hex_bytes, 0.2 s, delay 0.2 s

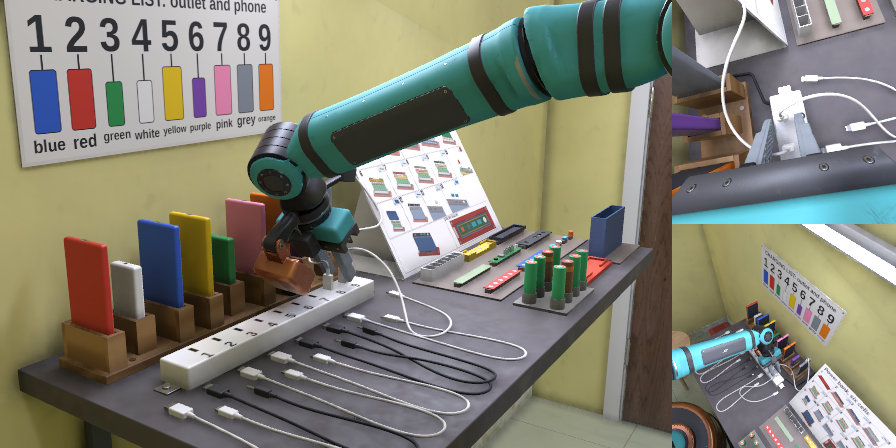R 2 331 1067, 32 83 45, 81 0 -58, 29. Base. Camera 384, 0 23 97, 100 1 0

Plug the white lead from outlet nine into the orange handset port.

8778807907C25938B7C42800800800
